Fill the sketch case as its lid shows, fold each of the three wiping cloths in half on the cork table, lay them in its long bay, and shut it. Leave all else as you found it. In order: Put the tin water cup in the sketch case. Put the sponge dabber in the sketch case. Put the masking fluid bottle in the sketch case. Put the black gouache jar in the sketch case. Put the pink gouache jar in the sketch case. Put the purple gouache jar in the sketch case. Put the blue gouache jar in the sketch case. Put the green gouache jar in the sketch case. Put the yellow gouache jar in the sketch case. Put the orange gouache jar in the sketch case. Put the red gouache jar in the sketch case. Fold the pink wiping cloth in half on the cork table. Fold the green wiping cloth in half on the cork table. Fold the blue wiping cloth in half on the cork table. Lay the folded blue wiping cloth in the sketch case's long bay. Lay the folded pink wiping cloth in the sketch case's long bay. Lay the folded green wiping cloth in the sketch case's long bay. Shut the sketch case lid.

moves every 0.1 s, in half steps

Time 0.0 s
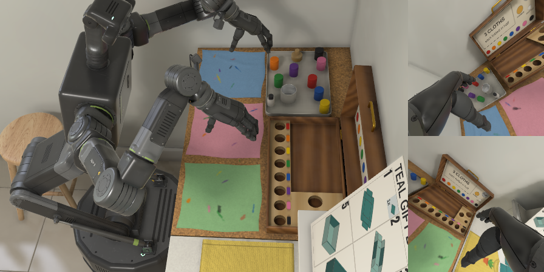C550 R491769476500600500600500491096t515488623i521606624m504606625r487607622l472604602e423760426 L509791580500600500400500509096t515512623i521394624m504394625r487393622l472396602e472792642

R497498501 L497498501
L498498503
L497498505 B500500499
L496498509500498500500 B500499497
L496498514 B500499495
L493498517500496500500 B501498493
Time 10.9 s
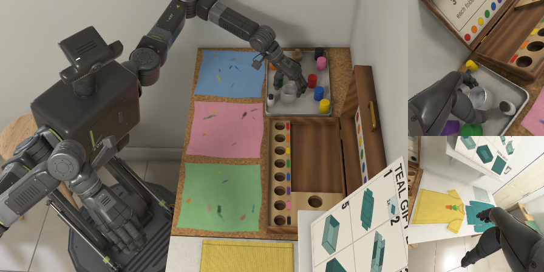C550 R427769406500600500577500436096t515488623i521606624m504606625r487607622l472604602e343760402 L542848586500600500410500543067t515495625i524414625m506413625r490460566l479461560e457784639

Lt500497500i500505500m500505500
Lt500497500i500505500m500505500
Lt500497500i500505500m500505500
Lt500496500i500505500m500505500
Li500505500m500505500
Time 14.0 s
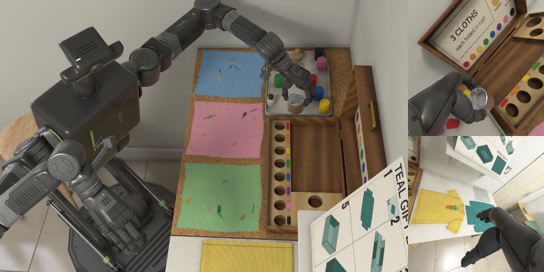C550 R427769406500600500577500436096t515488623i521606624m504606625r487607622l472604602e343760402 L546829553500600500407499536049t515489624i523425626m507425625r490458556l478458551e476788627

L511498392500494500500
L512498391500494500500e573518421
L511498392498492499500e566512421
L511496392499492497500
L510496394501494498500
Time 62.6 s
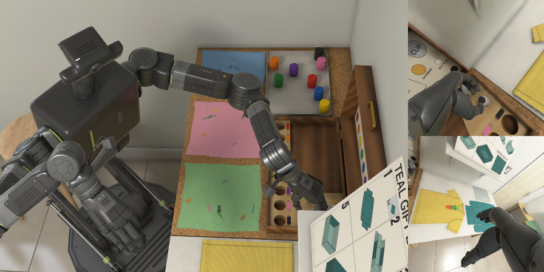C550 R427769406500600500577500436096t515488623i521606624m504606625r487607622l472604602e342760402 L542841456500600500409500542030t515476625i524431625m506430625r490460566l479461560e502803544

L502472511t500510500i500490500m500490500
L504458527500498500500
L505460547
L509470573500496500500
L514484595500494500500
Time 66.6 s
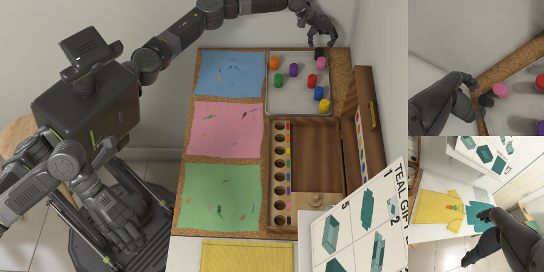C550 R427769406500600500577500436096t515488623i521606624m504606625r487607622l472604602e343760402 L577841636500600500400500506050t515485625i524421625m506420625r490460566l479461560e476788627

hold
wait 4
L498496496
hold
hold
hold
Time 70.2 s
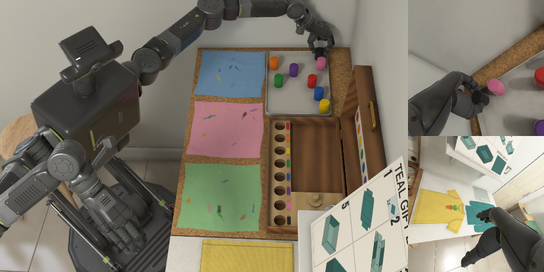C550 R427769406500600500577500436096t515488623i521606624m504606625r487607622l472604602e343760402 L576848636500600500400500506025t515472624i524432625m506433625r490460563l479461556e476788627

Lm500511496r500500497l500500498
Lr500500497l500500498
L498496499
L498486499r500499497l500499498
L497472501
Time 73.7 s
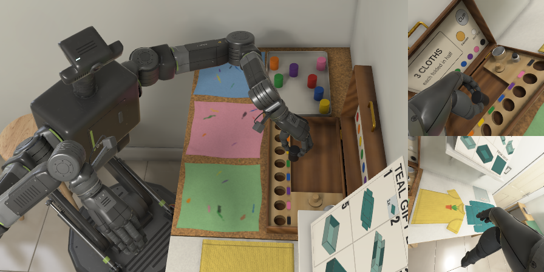C550 R427769406500600500577500436096t515488623i521606624m504606625r487607622l472604602e343760402 L537830502500600500408500539025t514473624i524433625m506433625r490458556l478458550e501799588

L464498388498508499500
L465496386498508499500
L465498389500510500500
L466496387500510500500i498513496r500499500
L465498389500510500500
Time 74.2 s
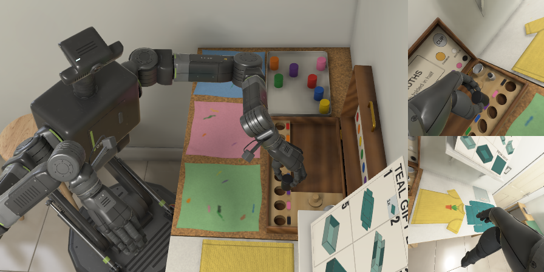C550 R427769406500600500577500436096t515488623i521606624m504606625r487607622l472604602e343760402 L529830475499600500411499546025t514473624i524433625m506433625r490458556l478458550e505801564

L467502393498508499500e492496399
L474522416499506497500
L482540443
L490554475498502499500
L497548493
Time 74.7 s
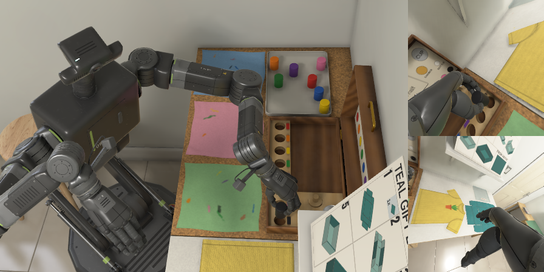C550 R427769406500600500577500436096t515488623i521606624m504606625r487607622l472604602e342760402 L523837456500600500413500550025t514473624i524433625m506433625r490457556l478458550e503803547

L501534503
L499520502
L499508502
hold
hold
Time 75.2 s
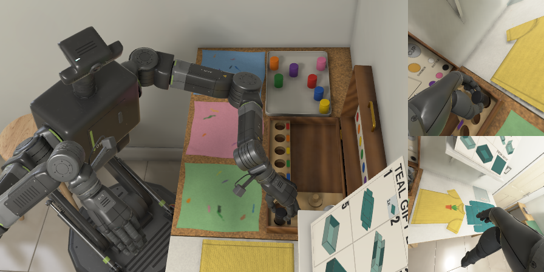C550 R427769406500600500577500436096t515488623i521606624m504606625r487607622l472604602e342760402 L523842456500600499413500550025t514473624i524433625m506433625r490457556l478458550e502806548

hold
hold
L499498504
L501498506
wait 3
L498498503
L496500502
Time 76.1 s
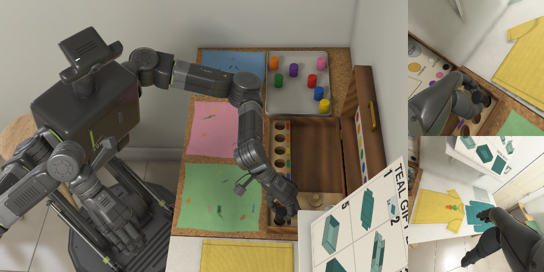C550 R427769406500600500577500436096t515488623i521606624m504606625r487607622l472604602e342760402 L524842457500600499413500550025t514473624i524433625m506433625r490457556l478458550e502806549

L496502502
L496502502
L497504501
L499504502
L499506502
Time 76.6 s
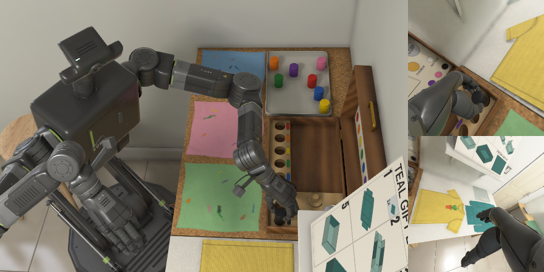C550 R427769406500600500577500436096t515488623i521606624m504606625r487607622l472604602e342760402 L523843457500600499413500550025t514473624i524433625m506433625r490457556l478458550e502807549

L499506502
L499508502
L499508502
L499508502
L501506503
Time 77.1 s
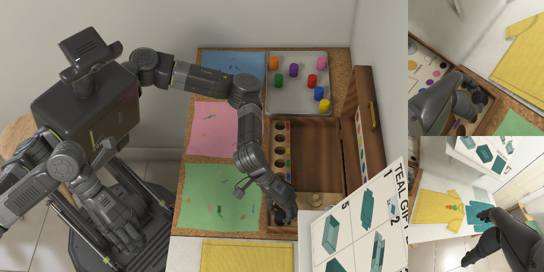C550 R427769406500600500577500436096t515488623i521606624m504606625r487607622l472604602e342760402 L523846457500600499413500550025t514473624i524433625m506433625r490457556l478458550e502808549

L501506503
L501508503t503479494
L499508502
L499506502
L499506502
L499498502
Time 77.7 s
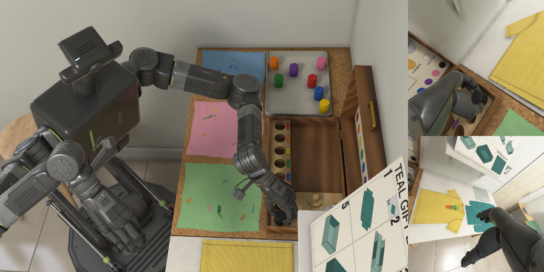C550 R427769406500600500577500436096t515488623i521606624m504606625r487607622l472604602e342760402 L523847457500600499413501550025t514473624i523433625m506433625r490457556l478458550e502809549

hold
hold
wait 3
Lt501482495i499510497m500507497
Lt500493498i500504499m500503499
Lt500501500i500499500m500499500
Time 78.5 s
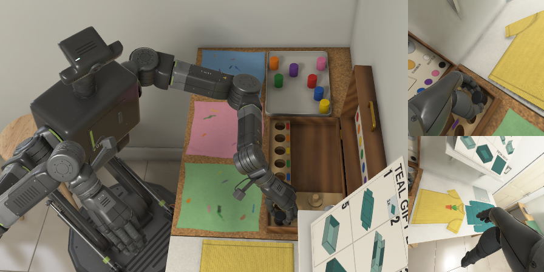C550 R427769406500600500577500436096t515488623i521606624m504606625r487607622l472604602e342760402 L523847457500600499413500550026t514474624i524433625m506433625r490457556l478458550e502809549

Lt500501500m500499500
Lt500502500i499498500m500498500
Lt500502500i500498500m500498500
Lt500505500i500495500m500495500r500500501l500500501
Lt501507500i500493500m500493500r500502504l500502504
Lt501505500i500495500r500501503l501503504
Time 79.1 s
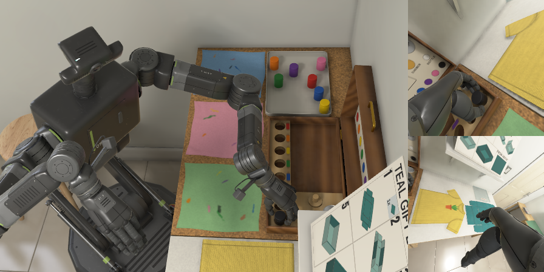C550 R427769406500600500577500436096t515488623i521606624m504606625r487607622l472604602e342760402 L523847457500600499413500550040t515481624i524426625m506426625r490458558l478459553e502809549

Lr500502506l500501504
Lr500500504l501500502
Lm501500500r500500504l500500502
Lr500500502
L499494502t500502500r500500502l500500502
L499490502r500500502
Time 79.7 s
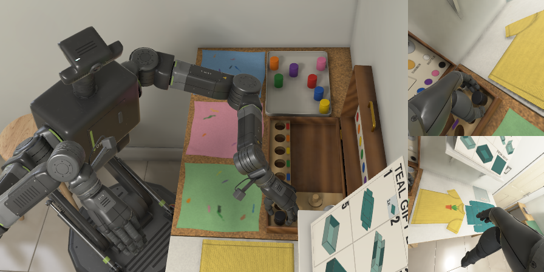C550 R427769406500600500577500436096t515488623i521606624m504606625r487607622l472604602e342760402 L523847457500600499413500550042t515482624i524425625m507424625r490459564l478460557e502809549

L499480502r500500502l501500502
L499474502t501500500
L499468502t500499500r500501501
L499468502l500500501
L499476502
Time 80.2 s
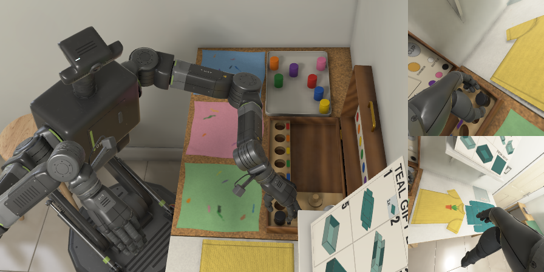C550 R427769406500600500577500436096t515488623i521606624m504606625r487607622l472604602e342760402 L523842457500600499413501550043t515482624i524425625m507424625r490460566l479461559e502807548

hold
hold
hold
L501486506t500504500i500496500m500497500
L502472511
L507458526500498500500t500503500
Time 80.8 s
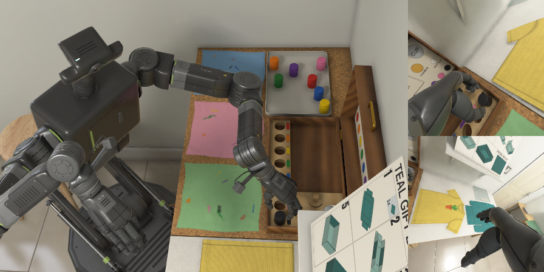C550 R427769406500600500577500436096t515488623i521606624m504606625r487607622l472604602e342760402 L523839457500600499413500550048t515485624i524422625m507422625r490460566l478461559e502806549

L514458545500496500500
L522472572502494501500
L528486592502494501500e510492580
L534496608500492500500e506494597
L535498614500492500500e499494604
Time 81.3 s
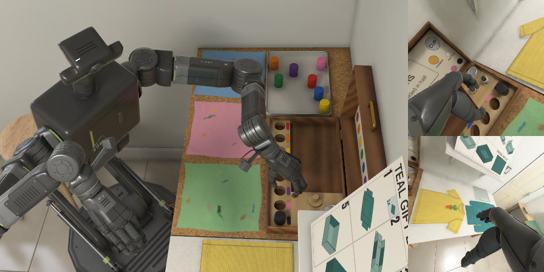C550 R427769406500600500577500436096t515488623i521606624m504606625r487607622l472604602e343760402 L529833474500600500411500546050t515485624i524421625m507421625r490460566l478461559e505803563

L536498617500492500500e493496603
L534496616500492500500e486492601
L534498616500490500500
L535498614502490501500
L535498614502492501500
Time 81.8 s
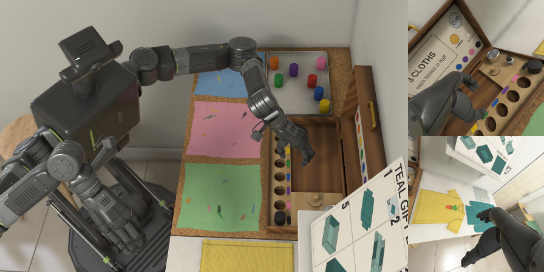C550 R427769406500600500577500436096t515488623i521606624m504606625r487607622l472604602e342760402 L538833501500600500408500539050t515485624i524421625m507421625r490460566l478461559e501801588

L535498614502492501500
L535496614500492500500
L533498615500492500500
L533496615500492500500
L534496616500490500500
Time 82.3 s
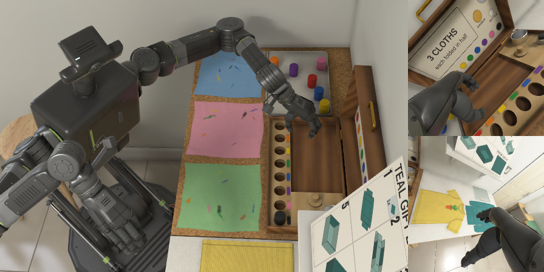C550 R427769406500600500577500436096t515488623i521606624m504606625r487607622l472604602e342760402 L546833528500600500406500533050t515485624i524421625m507421625r490460566l478461559e492797609

L535498614500490500500
L535498614500490500500
L535498614500492500500
L534496613500492500500
L534496616500492500500
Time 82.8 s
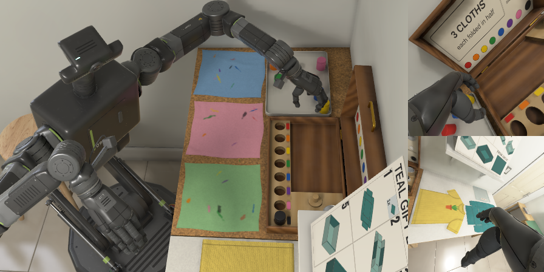C550 R427769406500600500577500436096t515488623i521606624m504606625r487607622l472604602e343760402 L555833555500600500404500527050t515485624i524421625m507421625r490460566l478461559e481790623

L534496616501490498500
L534496616501490498500
L534496613500492500500
L534496613500492500500e475492520
L534496613500492500500
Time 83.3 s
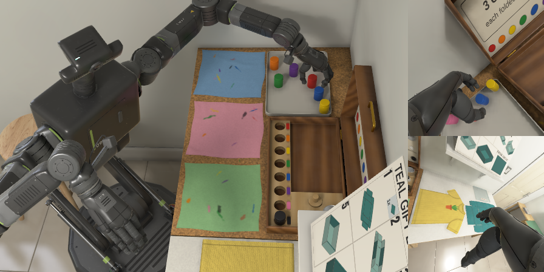C550 R427769406500600500577500436096t515488623i521606624m504606625r487607622l472604602e343760402 L564833582500600500402500520050t515485624i524421625m507421625r490460566l478461559e473785629

L534496613501490498500
L533498615503490499500
L533498615501492498500
L533498610500492500500
L531504599500492500500
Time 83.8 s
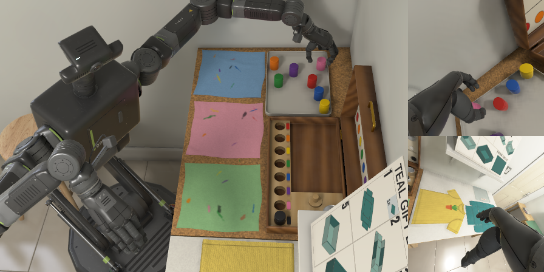C550 R427769406500600500577500436096t515488623i521606624m504606625r487607622l472604602e343760402 L572833609500600500401500513050t515485624i524421625m507421625r490460566l478461559e472785630

L525514583
L517526559501496498500
L510534535501496498500
L502530516
L498520506
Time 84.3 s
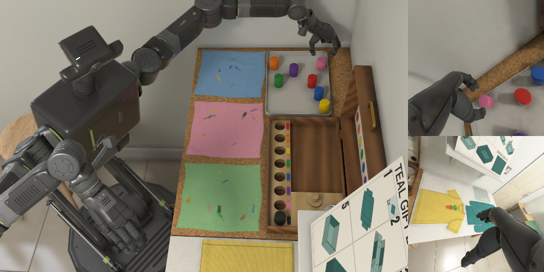C550 R427769406500600500577500436096t515488623i521606624m504606625r487607622l472604602e343760402 L577839622500600500400500509050t515485624i524421625m507421625r490460566l478461559e475787628

L497508501
hold
hold
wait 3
L498496496
hold
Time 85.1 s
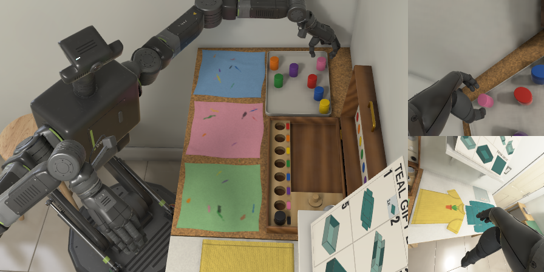C550 R427769406500600500577500436096t515488623i521606624m504606625r487607622l472604602e343760402 L577841622500600500400500509050t515485624i524421625m507421625r490460566l478461559e475787628

hold
hold
L497502501
L497508501
L497516501
L497518501
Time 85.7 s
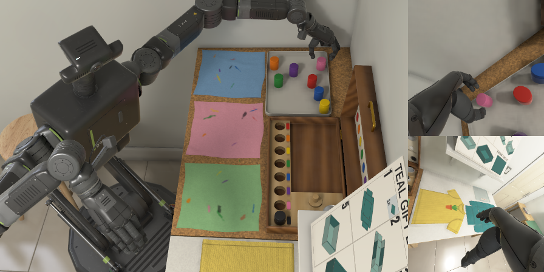C550 R427769406500600500577500436096t515488623i521606624m504606625r487607622l472604602e343760402 L577843622500600500400500509050t515485624i524421625m507421625r490460566l478461559e475787628

L497522501
L498520499
L498516499
L498510499
hold
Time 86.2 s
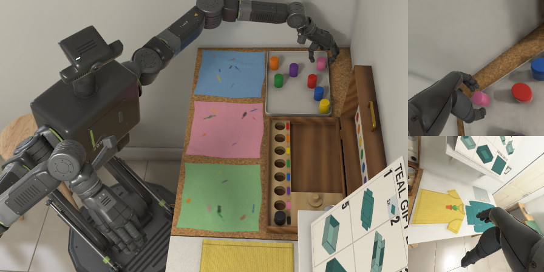C550 R427769406500600500577500436096t515488623i521606624m504606625r487607622l472604602e343760402 L577848622500600500400500509050t515485624i524421625m507421625r490460566l478461559e476787627

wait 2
Lt500497500i500503500m500503500
Lt500494500i500505500m500505500
hold
Lt500495500i500505500m500505500
Lt500496500i500505500m500505500
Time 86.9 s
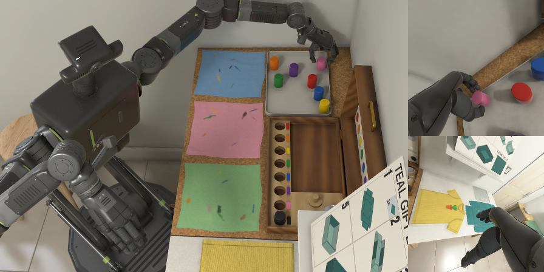C550 R427769406500600500577500436096t515488623i521606624m504606625r487607622l472604602e343760402 L577848622500600500400500509039t515480624i524426625m507426625r490460566l478461559e476788627

Li500505500m500505500
Lt500496500i500505500m500505500
Lt500496500i500505500m500505500
Lt500496500i500505500m500505500
Lt500500499i500501500m499500500
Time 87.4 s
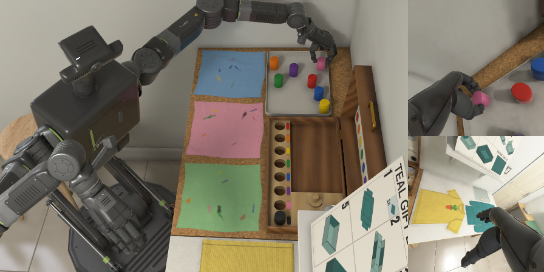C550 R427769406500600500577500436096t515488623i521606624m504606625r487607622l472604602e343760402 L577848622500600500400500509028t515476625i524433626m507433626r490460566l478461559e476788627

Lt501491498i499503499m499503499r500500499l501500499
Lt502482495i499507498m499507497r500500497l501500498
Lt502477494i499511497m500510496l501500497
Lr500500497
Li498512496m500510496r500500497l500500498
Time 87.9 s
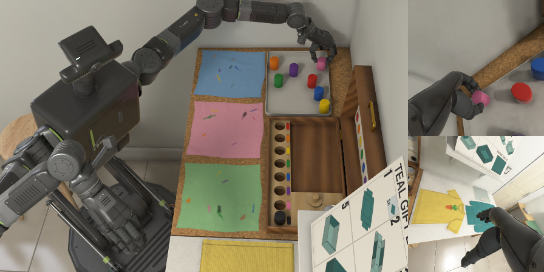C550 R427769406500600500577500436096t515488623i521606624m504606625r487607622l472604602e343760402 L577848622500600500400500509025t515473624i524433625m506434625r490460563l479460556e476788627

Li498513496r500500497l500500498
Lr500500497l500500498
Lt502479494i498512497r500500497l501499498
L498492499
L498480499r500499497l500499498
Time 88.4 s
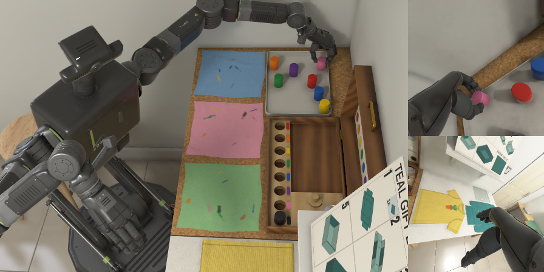C550 R427769406500600500577500436096t515488623i521606624m504606625r487607622l472604602e343760402 L577847622500600500400500509025t515474624i524433625m506434625r490460559l479460553e476788627

L498464499
L497446501
L495432492r500499499l500499499
L490420479500502500500
L483432453500504500500
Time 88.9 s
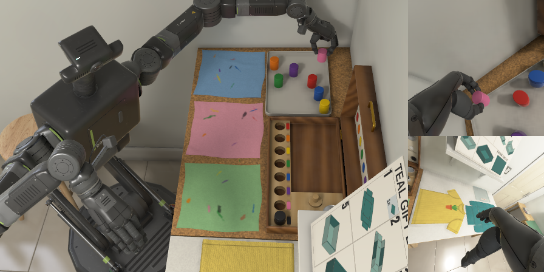C550 R427769406500600500577500436096t515488623i521606624m504606625r487607622l472604602e343760402 L576834620500600500400500510025t515474624i524433625m506434625r490459557l478458552e474786628

L473458425500506500500t501479493r499499499l500500499
L465484400500508500500
L461496391500508500500
L461498388500508500500
L461498388500508500500
